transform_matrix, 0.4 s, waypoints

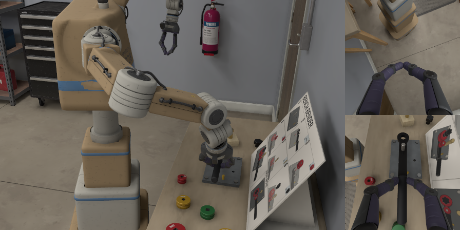R 387 -360 950, 18 56 -81, 95 -31 0, 13, tips 0 -15 145, 0 15 146. L 279 467 1067, -15 -20 -97, -82 58 1, 0, tips 0 9 145, 0 -5 146. Base. Camera 165 -1342 1599, 7 90 -43, 100 -7 1
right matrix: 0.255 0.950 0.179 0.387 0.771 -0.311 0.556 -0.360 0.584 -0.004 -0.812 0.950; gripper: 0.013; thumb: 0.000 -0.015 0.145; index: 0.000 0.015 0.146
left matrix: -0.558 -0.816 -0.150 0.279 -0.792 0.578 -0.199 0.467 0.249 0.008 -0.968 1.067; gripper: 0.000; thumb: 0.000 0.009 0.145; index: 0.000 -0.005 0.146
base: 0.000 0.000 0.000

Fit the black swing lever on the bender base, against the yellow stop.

right matrix: 0.262 0.943 0.206 0.387 0.790 -0.332 0.516 -0.360 0.555 0.028 -0.831 0.940; gripper: 0.000; thumb: 0.000 0.014 0.128; index: 0.000 -0.027 0.117
left matrix: -0.558 -0.816 -0.150 0.279 -0.792 0.577 -0.199 0.467 0.249 0.008 -0.968 1.067; thumb: 0.000 0.006 0.144; index: 0.000 -0.002 0.144
